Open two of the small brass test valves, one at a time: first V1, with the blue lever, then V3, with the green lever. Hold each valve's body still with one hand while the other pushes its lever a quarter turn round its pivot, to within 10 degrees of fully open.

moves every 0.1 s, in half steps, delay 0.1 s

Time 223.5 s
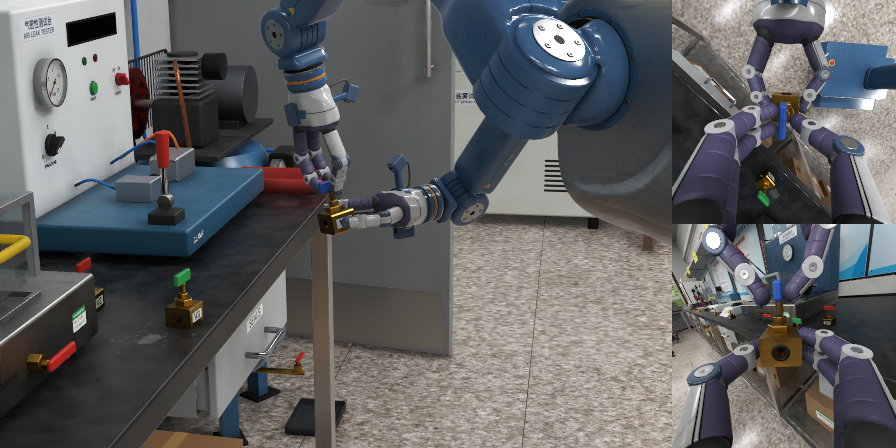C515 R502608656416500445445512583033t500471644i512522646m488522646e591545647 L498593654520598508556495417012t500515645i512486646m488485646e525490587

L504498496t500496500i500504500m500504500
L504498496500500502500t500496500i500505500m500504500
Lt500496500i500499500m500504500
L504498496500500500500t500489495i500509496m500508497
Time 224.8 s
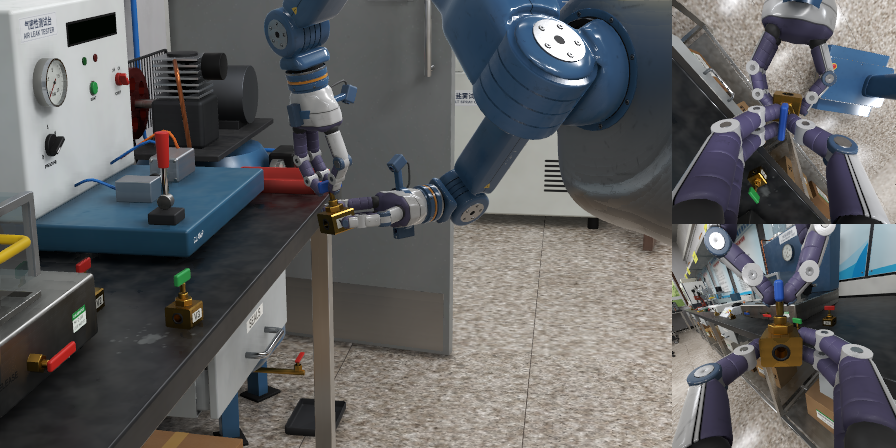C515 R502608656417500445445512583033t500472644i512522646m488522646e591545647 L498593655517598508567494426001t500509644i512491646m488490646e527490587

L506496496488402503500
L506496496486398505500
L504496496486396505500
L506496496486398505500i500524487m500526486
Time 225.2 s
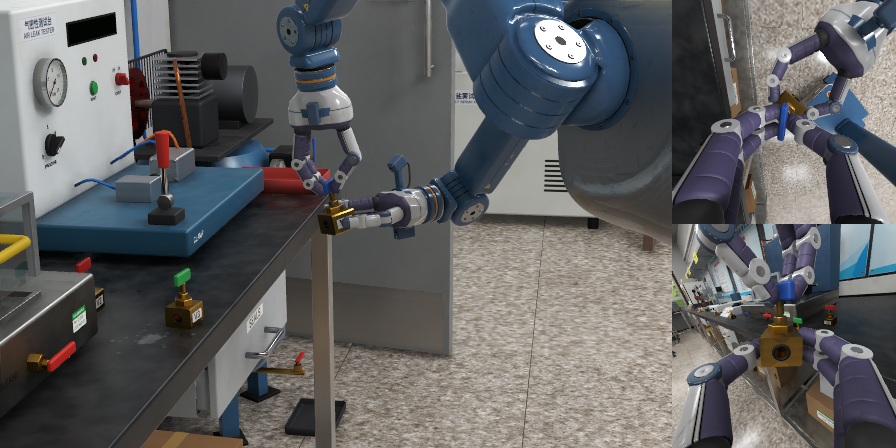C515 R502608656417500445445512583033t500472644i512522646m488522646e591546647 L498593654511599508596492474001t500509644i512491646m488490646e531488588

L506496496486398503500
L506496498486406503500
L504496496490420504500
L504496496492442504500
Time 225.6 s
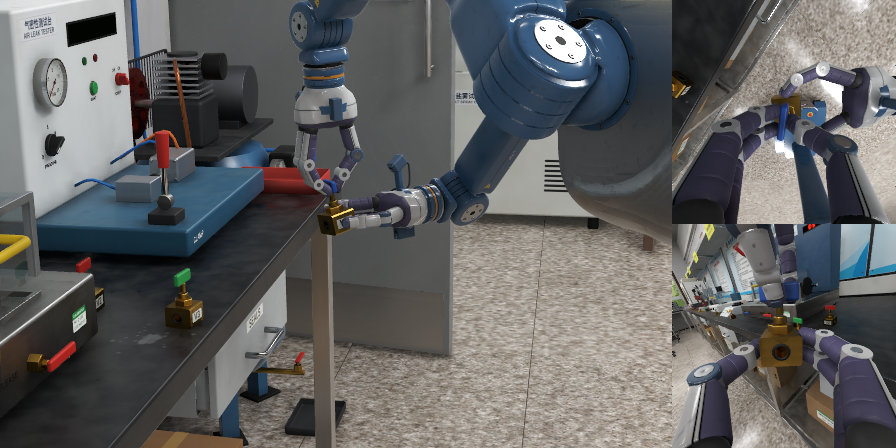C515 R502608655417500445445512583033t500472644i512522646m488522646e591545646 L499593654504600501586496550001t500508644i512491646m488490646e533489590

L506496496496470502500
Rt500532487i500472488m500472488
Lm500528485
hold
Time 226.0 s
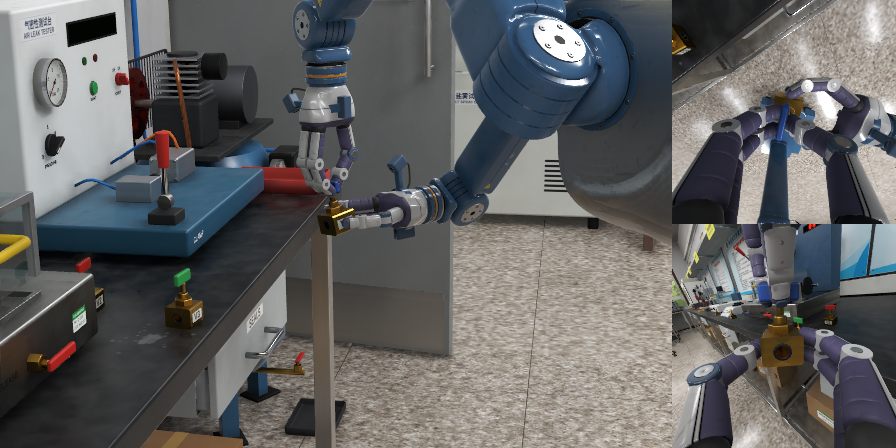C515 R502608655417500445445512583033t500472644i512523647m488522647e591546647 L499594654502600497570500571001t500508644i512491646m488489647e534491591

hold
hold
L502494496
hold
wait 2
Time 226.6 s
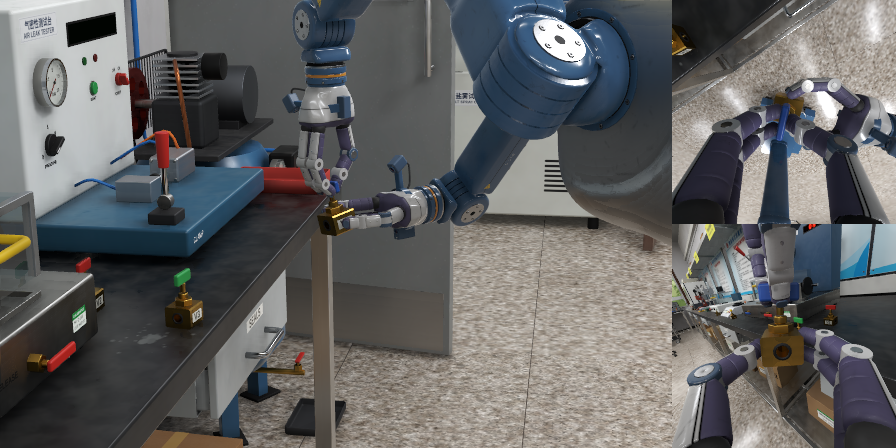C515 R502608655417500444445512583033t500472644i512523647m488522647e591546647 L498594654502600497570500571001t500509644i512491646m488489647e534491591

Rt500516495i500485495m500485495 L504494494502506500500
R508494494t500499500i500499500m500499500 L504494494504514500500
Rt500498500i500502500m500502500 L504494496504518500500
R510494496t500497500i500504500m500504500 L502494496504516500500
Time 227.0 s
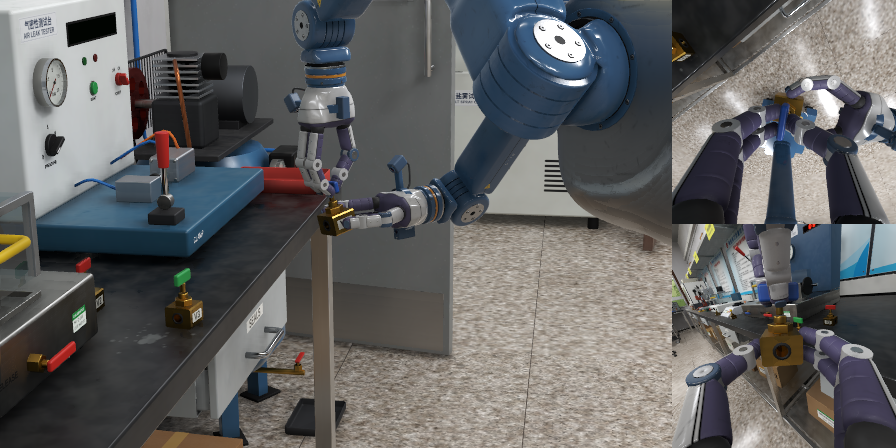C515 R502608656417500445445512583036t500470644i512524647m488524647e591546647 L498594654502600499575499566001t500508644i512491646m488489646e534490591

R514494499502502502500t500490500i500514499m500514499 L486498493504502500500t500472482i500525486m500527484
R520496503504502502500t500489501i500513499m500515499 L466502490504486502500
R528500507506500502500t500494501i500509500m500510500 L439508487504470506500
R532502511506500504500t500500501i500503500m500503500 L419512482504458508500
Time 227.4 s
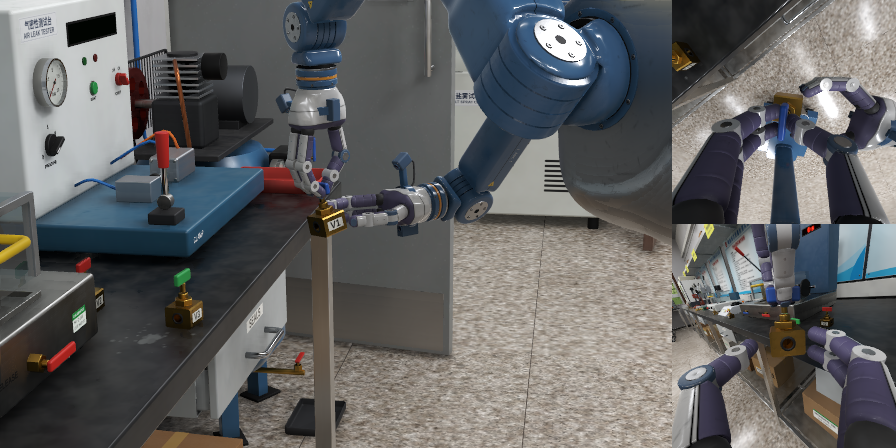C515 R504607658416500446446509584058t500461645i512536646m488537646e592545647 L493594654501600501573499568001t500509644i512491646m488490646e531490590

R533502514506500504500 L403516480506450510500
R534502512506500504500m500499500 L395516479506446510500
R530500507506498502500 L389516479505444512500
R524502503504498502500 L387516477505442512500
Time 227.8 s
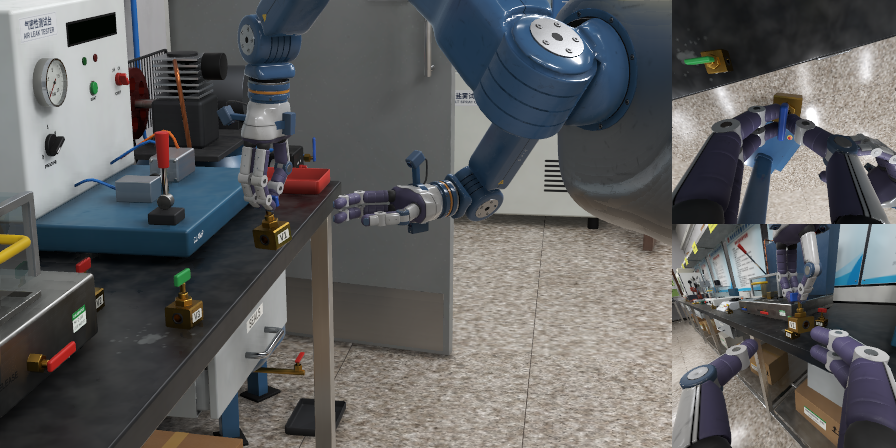C515 R508608662416500446446503584058t500462646i512537647m488538647e595545650 L475598651496600503550499587001t500509644i512491646m488490646e518495587

R518502495 L389520475505442512500
L395526469503444512500
L405542466502446510500
L422558464500452508500
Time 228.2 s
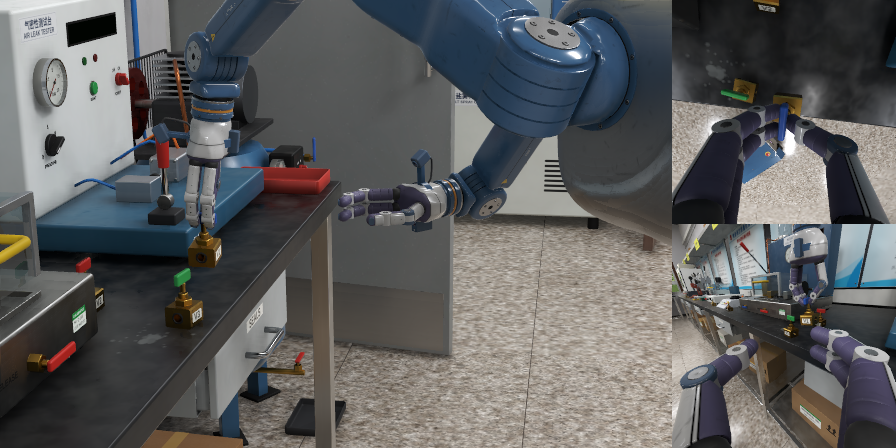C515 R510608665416500445445499584058t500462646i512537647m488537647e597546651 L452603647488599503512499599001t500509644i512491646m488490646e506505585

L449570470498466506500
L481576473496480504500
L507562476
R513500487 L519546473
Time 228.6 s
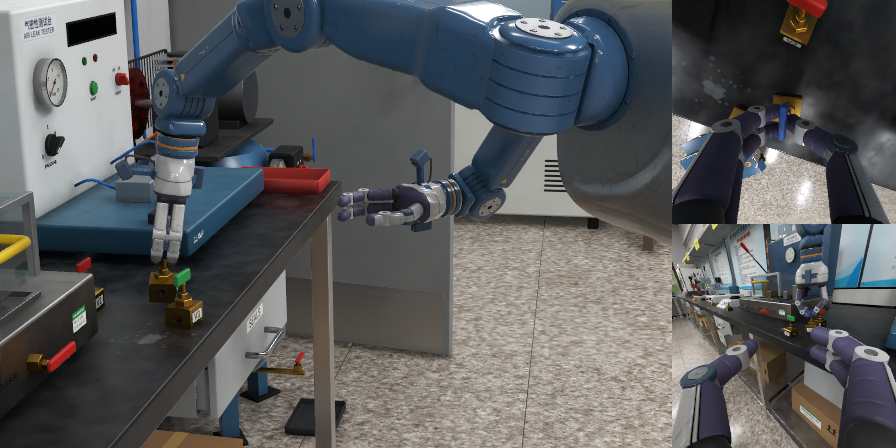C515 R510608665416500445445499584058t500462646i512537647m488537647e597546651 L437617645483598499486499599001t500509644i512491646m488490646e500522586

L525528471496498498500
hold
hold
hold
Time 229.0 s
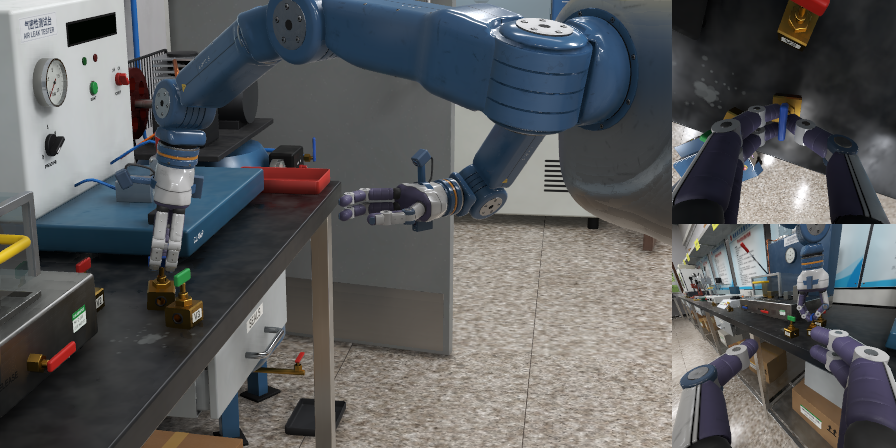C515 R511608664416500445445499584058t500462646i512537647m488537647e597546651 L436619645481598500485497599001t500509644i512491646m488490646e500526587

L528520467494500494500
hold
L530520465t500485493i500513494m500514494
L530518465t500499500i500501500m500501500
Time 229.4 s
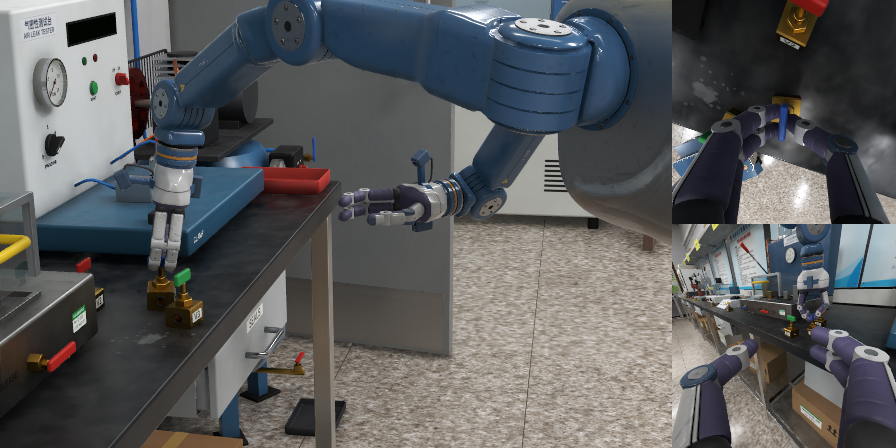C515 R510608664416500445445500584058t500462646i512537647m488537647e597546652 L436619646482598500485497599001t500509644i512491646m488490646e499527587

Lt500502500i500498500m500498500
L530518467t500503499i500496500m500496500
L530506467t500510499i500489499m500489499
L530492467t500513500i500486500m500486500
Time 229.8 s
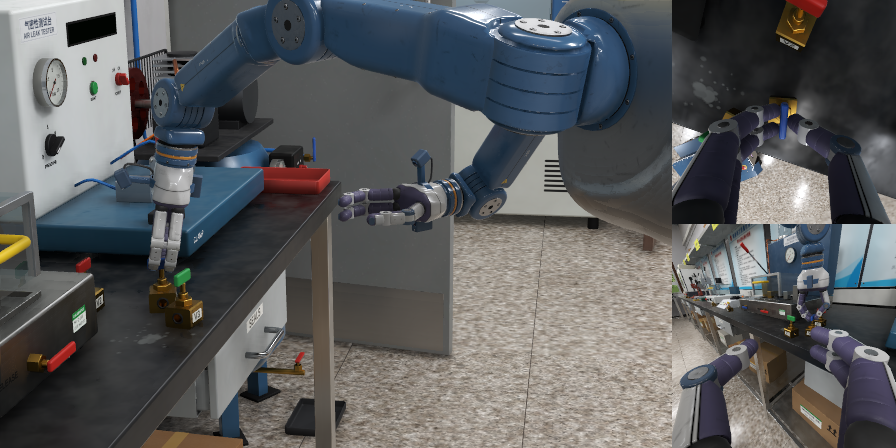C515 R510608665416500445445500584058t500462646i512537647m488537647e597546652 L436619646481598501485497599007t500512645i512488647m488488646e499526587

L528476465492506496500t500510501i500491500m500491500
L528460463492518496500m500496501
L530462461490536496500
L530486459488552493500m500501500
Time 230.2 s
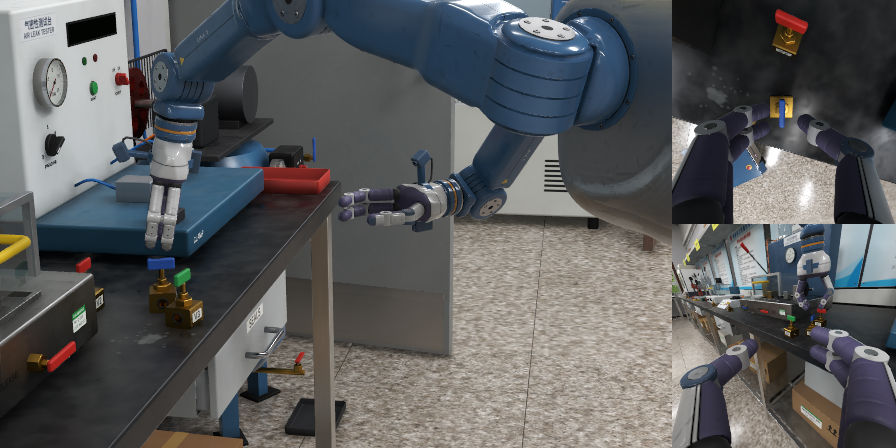C515 R510608664417500445445500583058t500462646i512537647m488537647e597546651 L436608646480598502494496600030t500524645i512477647m488476646e500518585

L528506459488562493500m500501500
L524512461488566495500
L520512463488566497500
L520506467488566497500
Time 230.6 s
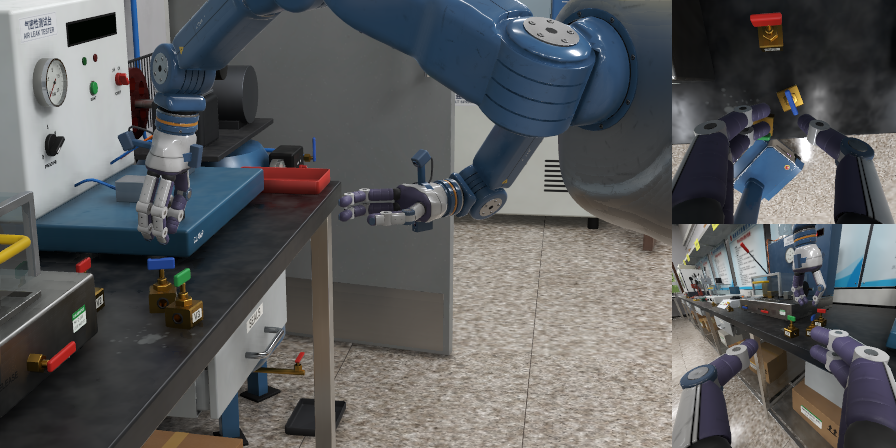C515 R510608664417500445445500583058t500462646i512537647m488537647e597546652 L438606641483598505537502593030t500524645i512477647m488477646e500510581

L517504471490564498500
L515502471490566498500
L515504471490566498500
L513502473490566500500
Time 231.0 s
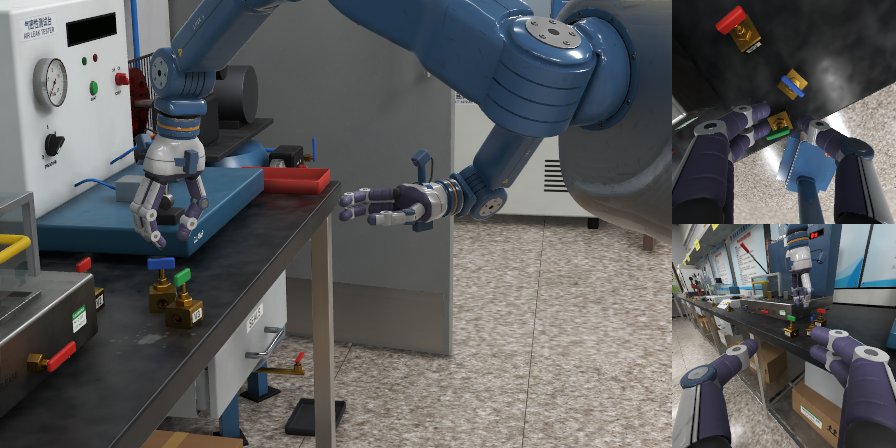C515 R511608664417500445445500583058t500462646i512537647m488537647e597546652 L441607637486599505575507566030t500524645i512477647m488477646e499507578

L513502473490568500500
L511498472492566500500
L511498474492564498500
L511500472490564500500
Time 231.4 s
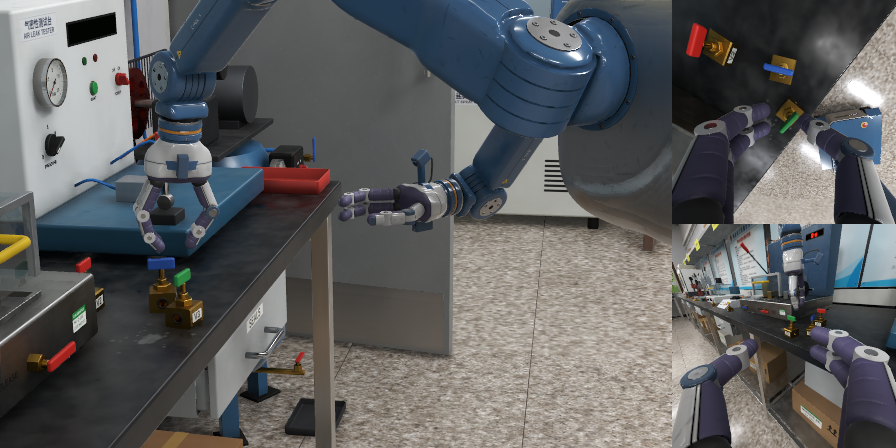C515 R510608664417500445445500583058t500462646i512537647m488537647e597546652 L443608633490599505597509524030t500524645i512477647m488477646e498504575

L511500474490562500500
L511500476492560500500
L511498480494550500500
L509500482494536500500
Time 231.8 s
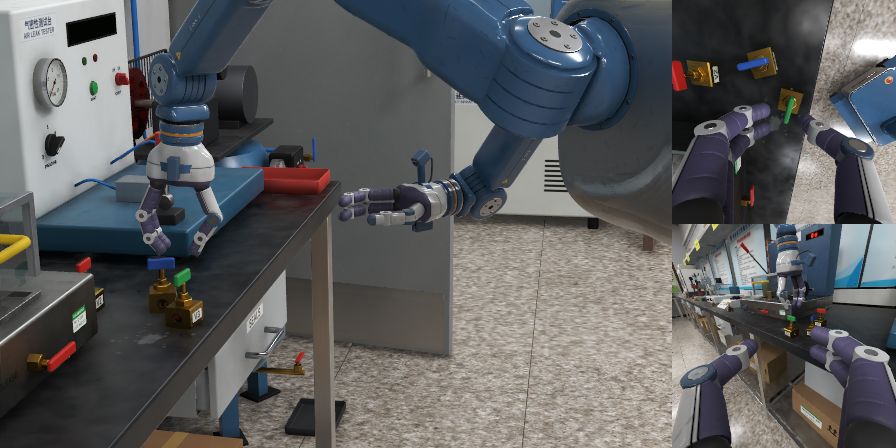C515 R510608664417500445445500583058t500462646i512537647m488537647e597546652 L445608630492600504598508480030t500524645i512477647m488477646e497503573

L505498486496522500500
L502498490498510500500
hold
hold
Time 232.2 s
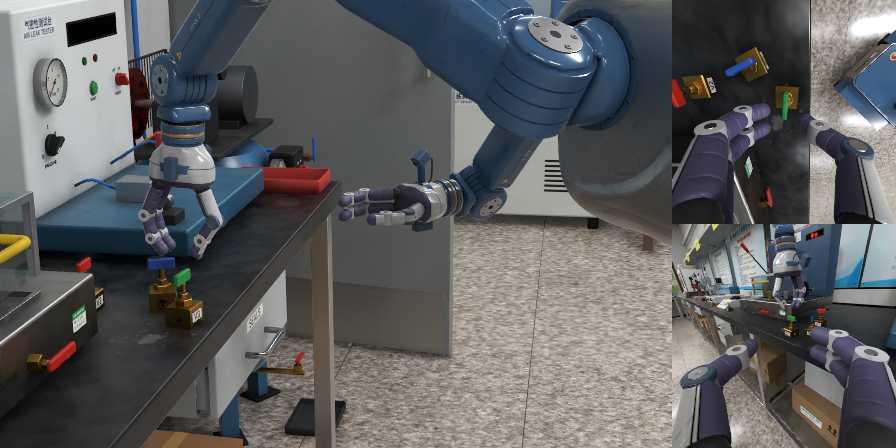C515 R510608664416500445445500584058t500462646i512537647m488537647e597546652 L446608628493600503594507466030t500524645i512477647m488477646e497502573

hold
hold
L500500492
hold
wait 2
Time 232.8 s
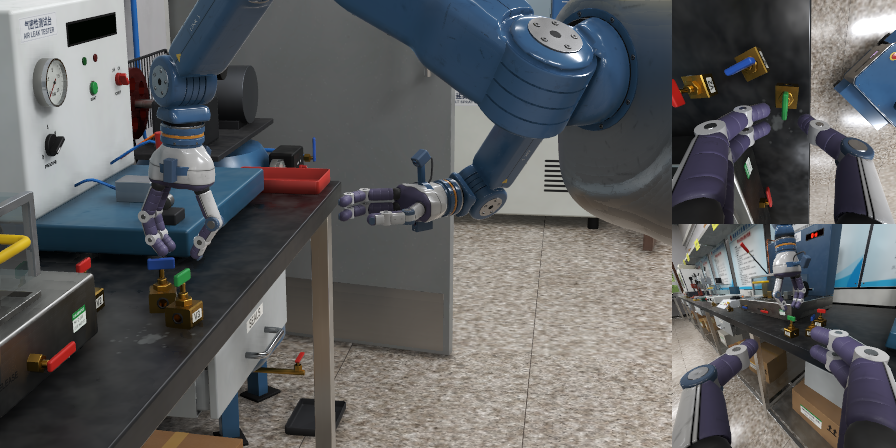C515 R510608664416500445445500584058t500462646i512537647m488537647e597546652 L446609628493600502594507466030t500524645i512477647m488477646e497502573

L500508494t500495500i500505500m500505500
L500520494500500500500
L498534496500502500500t500495500i500505500m500505500
L498540496t500495500i500505500m500505500
L498538496498502500500t500495500i500505500m500505500
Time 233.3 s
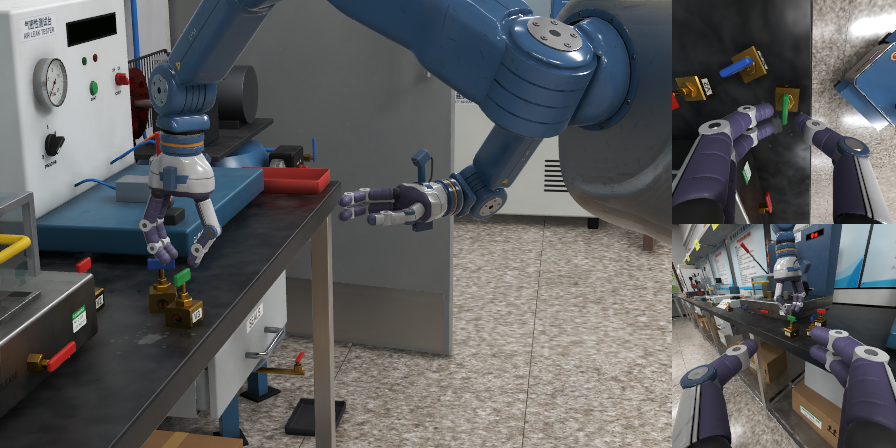C515 R511608664416500445445499584058t500462646i512537647m488537647e597546652 L446612628493600502594507466022t500520645i512481647m488481647e496505574

L500526494t500495500i500505500m500505500
L502512494t500495500i500505500m500505500
Lt500495500i500505500m500505500
Lt500501500i500505500m500505500
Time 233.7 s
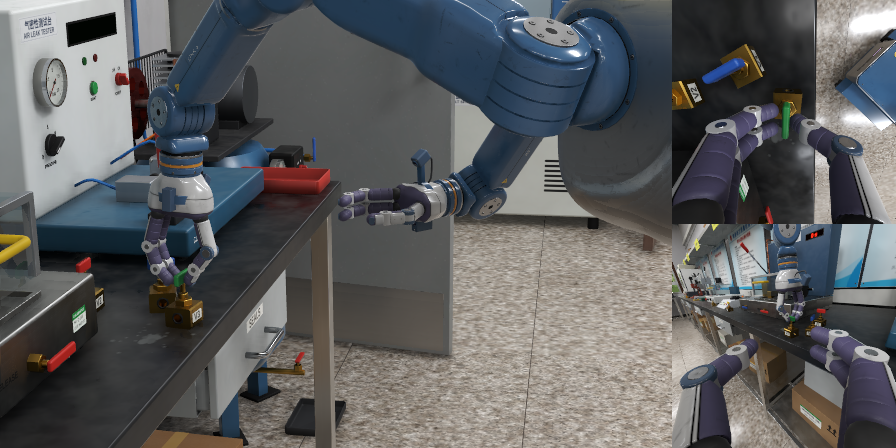C515 R510608665416500445445499584058t500462646i512537647m488537647e597546652 L445619629494600502593506464010t500514646i512487647m488487647e495510576

Li500505500m500505500
Li500505500m500505500
Lt500493498i500504498m500504498
Lt500480491i500513493m500513493
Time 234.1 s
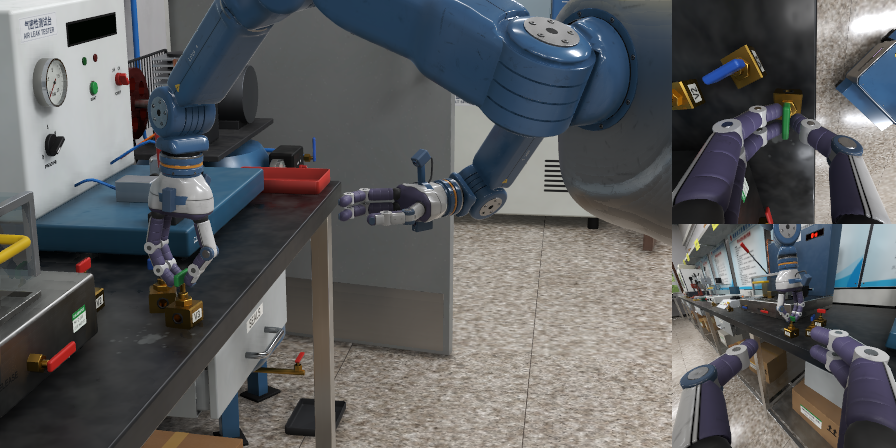C515 R510608664416500445445500584058t500462646i512537647m488537647e597546652 L445619629494600502593507464006t500515646i512491647m488492647e496510576

Lt500469483i500521488m500521488
Lt500468480i500524486m500524486
Li500525486m500525486
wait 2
L500494494
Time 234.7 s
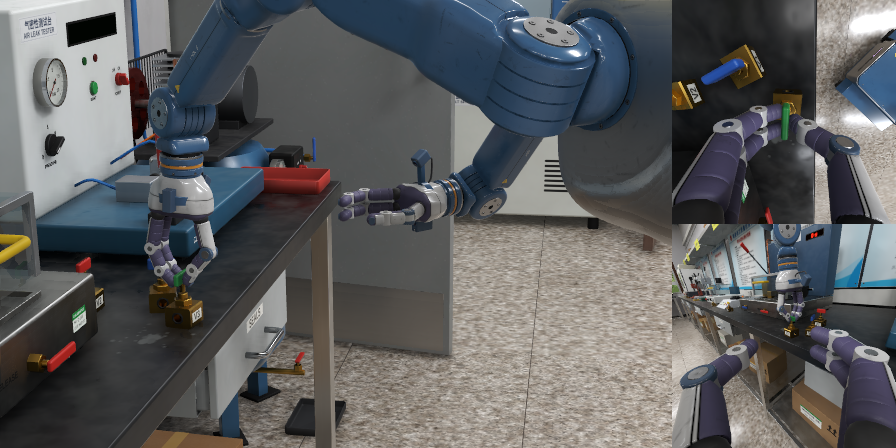C515 R510608664416500445445500584058t500462646i512537647m488537647e597546652 L445619629494600502593506464001t500511645i512492646m488493646e496510576

hold
hold
L502494492
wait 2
L502478492
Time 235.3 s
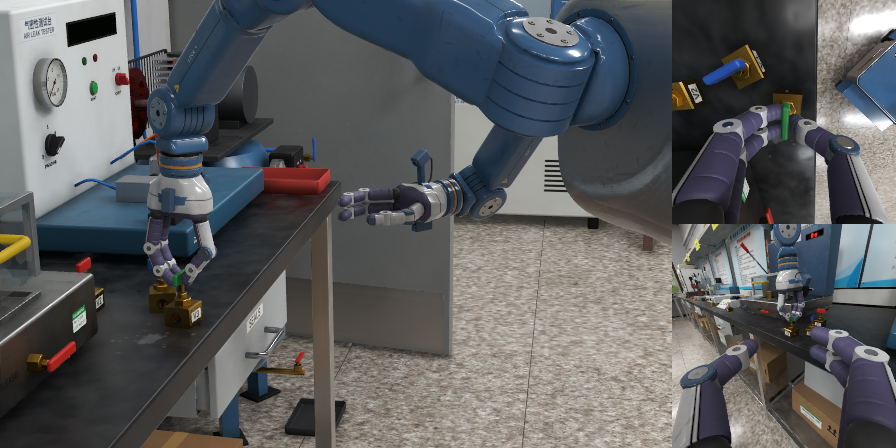C515 R510608664416500445445500584058t500462646i512537647m488537647e597546652 L445619629494600502593506464001t500511645i512492646m488493646e495510576

L506458494500502502500
L516436499502506500500
L532424505502510500500
L555428521502516498500
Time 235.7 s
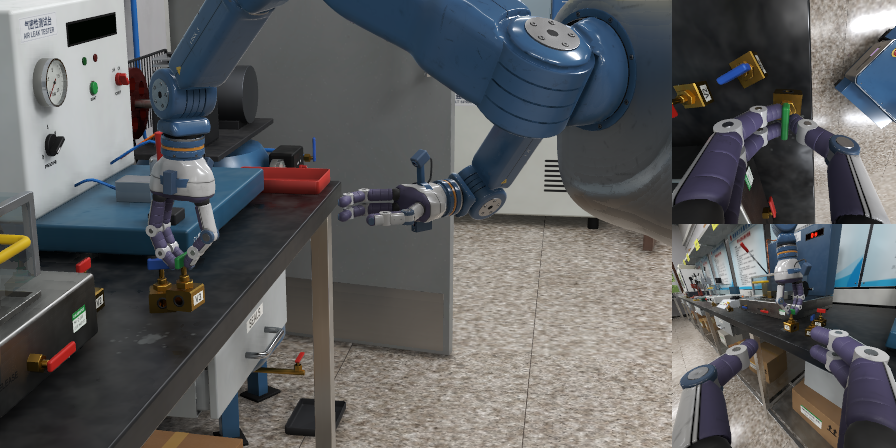C515 R510608664417500445445500583058t500462646i512537647m488537647e597546652 L447611630494600503592507462001t500511645i512492646m488493646e497505575

L577442534504524496500
L590458542504530494500
L596466544506532494500
L596472542506532494500
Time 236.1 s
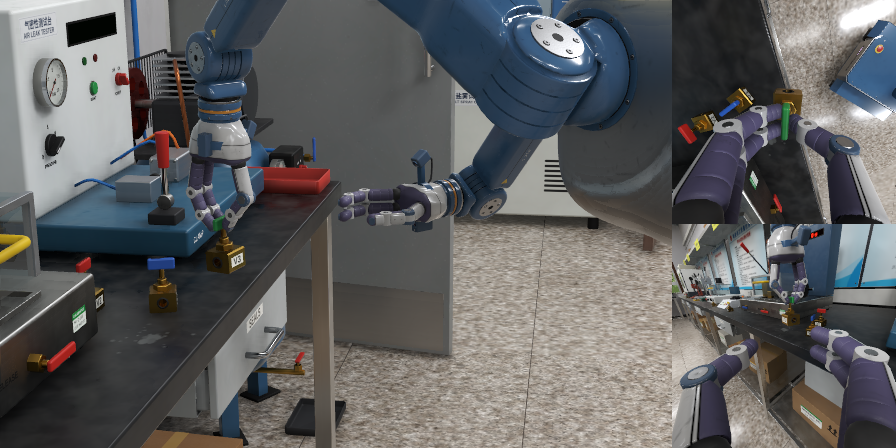C515 R510608664417500445445500583058t500462646i512537647m488537647e597546651 L462601638497600506584506446001t500511645i512492646m488493646e505495576

L598472545506534494500
L598474545506534494500
L598474545508532494500
L590476540506530494500
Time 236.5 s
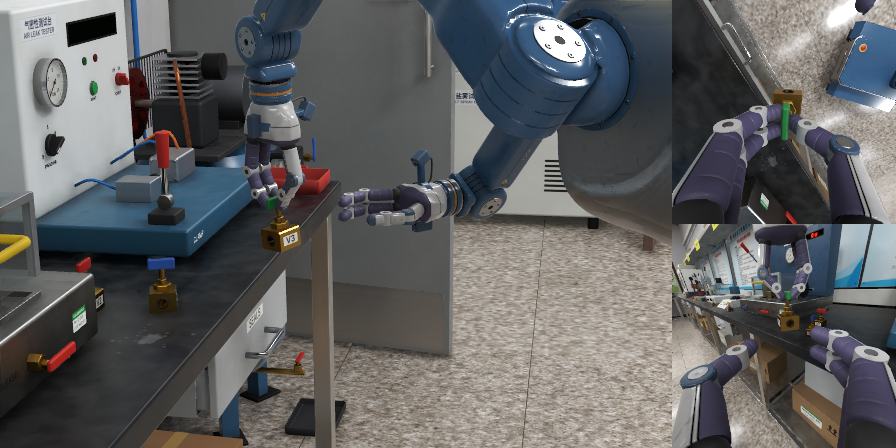C515 R510608664417500445445500583058t500462646i512537647m488537647e597546651 L481596648502599510569506428001t500511645i512492646m488493646e518489582

L578478536506526494500
L561482527504520494500
L543486518504514494500
L524490507
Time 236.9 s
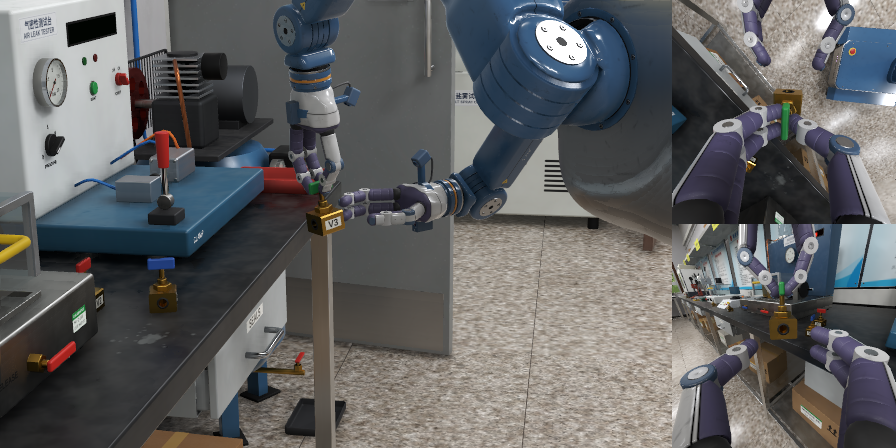C515 R511608664417500445445500583058t500462646i512537647m488537647e597546652 L495593655506599512557507418001t500511645i512492646m488493646e529487586

hold
hold
L504496496
hold
